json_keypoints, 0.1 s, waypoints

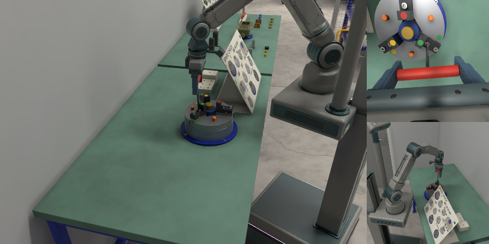R 374 452 1080, 2 1 -100, -49 87 0, 95. Base. Camera -357 1366 1679, 56 -62 -55, -76 -65 -4
{"arm": {"points": [372.1, 450.6, 1200.2, 402.4, 401.2, 1080.4, 346.5, 501.9, 1080.1]}, "base": [0.0, 0.0, 0.000]}

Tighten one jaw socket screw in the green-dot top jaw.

{"arm": {"points": [372.9, 451.0, 1196.1, 399.2, 405.3, 1076.1, 349.5, 498.1, 1076.1]}, "base": [0.0, 0.1, 0.000]}
